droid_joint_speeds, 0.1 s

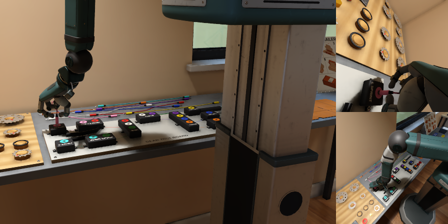R joints 56 79 95 -35 -31, 364 -453 63, -18 -30 -94, 86 -52 0, 6, tips 17 32 107, 23 61 109, 6 44 65. Torso joints 897. Base. Camera 401 660 426, -34 -89 -31, -94 35 2

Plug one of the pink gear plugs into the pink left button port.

[0.00, 0.00, 0.00, 0.00, 0.00, 1.00, 0.000, 0.000, 0.000, 0.000, 0.000, 0.000, 0.000, 0.000, 0.000, 0.000, 0.000, 0.000, 0.00]
